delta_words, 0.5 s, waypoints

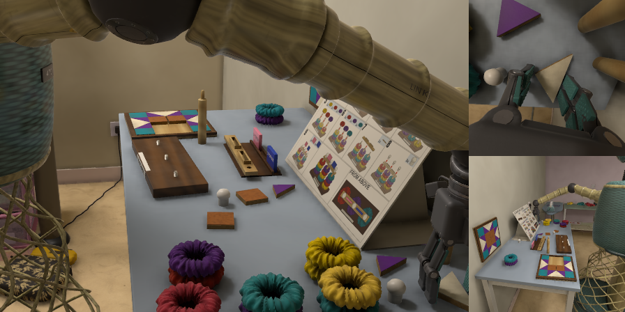R 337 451 665, 0 100 0, 100 0 -1, 56. Base. Camera 474, 1 36 93, 100 -3 0

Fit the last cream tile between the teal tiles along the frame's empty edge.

R up 19 tipaway 0 close 11 B500500500
